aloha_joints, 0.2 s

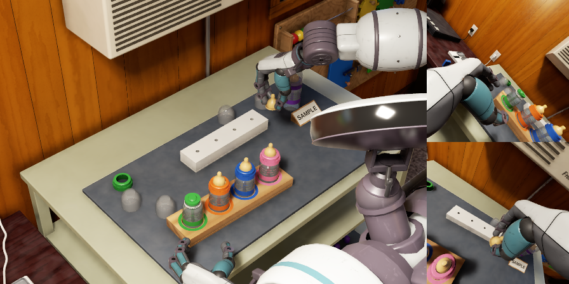R joints 143 73 -115 118 65 -58 53, 708 -363 210, 0 0 -100, 100 0 0, 21, tips 21 35 154, 30 76 155, 5 77 155. L joints 47 47 -72 141 -48 -76 161, 522 35 93, 70 -68 -22, -70 -72 0, 69, tips 21 -13 154, 30 -102 154, 6 -103 155. Torso joints 385. Base. Camera -217 691 1269, 56 -51 -66, -67 -74 1
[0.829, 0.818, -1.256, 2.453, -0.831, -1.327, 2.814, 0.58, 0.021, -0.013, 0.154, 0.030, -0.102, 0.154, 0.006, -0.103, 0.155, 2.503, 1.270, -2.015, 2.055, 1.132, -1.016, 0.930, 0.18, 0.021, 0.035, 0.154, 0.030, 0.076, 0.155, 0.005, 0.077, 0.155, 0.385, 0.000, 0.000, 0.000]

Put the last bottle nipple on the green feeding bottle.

[0.825, 0.820, -1.258, 2.447, -0.834, -1.323, 2.821, 0.58, 0.021, -0.013, 0.154, 0.030, -0.103, 0.154, 0.006, -0.103, 0.154, 2.480, 1.205, -1.998, 2.113, 1.104, -1.032, 1.015, 0.05, 0.022, 0.041, 0.153, 0.030, 0.071, 0.154, 0.006, 0.076, 0.155, 0.388, 0.000, 0.000, 0.000]
